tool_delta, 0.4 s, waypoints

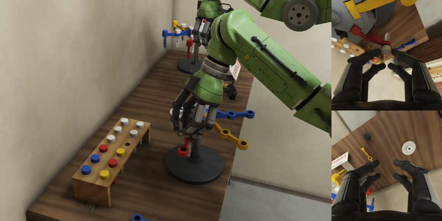R 159 413 1133, 0 100 0, -70 0 -72, 29, tips 18 -23 146, 18 22 146, -18 23 146, -18 -23 146. L 59 458 658, -36 92 -17, 47 3 -88, 21, tips 18 17 147, 18 -20 147, -18 -9 144, -18 10 144. Base. Camera 647, 2 52 85, 100 -3 0

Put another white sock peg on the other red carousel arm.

R500500500500500500501t500500500i500500500m500499500r500499499 L494496488500500500511t500506500i500495500m500488502r500511501 B500500500
